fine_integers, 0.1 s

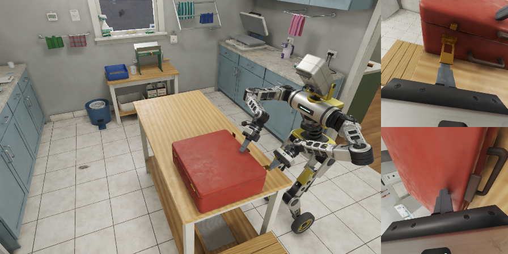R 598 55 1006, 63 17 -76, -73 -20 -65, 0. L 483 167 919, 85 -4 -52, -5 -100 0, 0. Base. Camera 1261 830 1818, -34 -76 -56, -91 42 -1
59833,5479,100602,-20067,15288,-5634,0,48317,16658,91935,27164,-622,15315,0,0,0,0

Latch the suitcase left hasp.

59886,5564,99924,-20152,15354,-5552,0,48529,16667,92981,26937,-608,15668,0,-10,0,-1
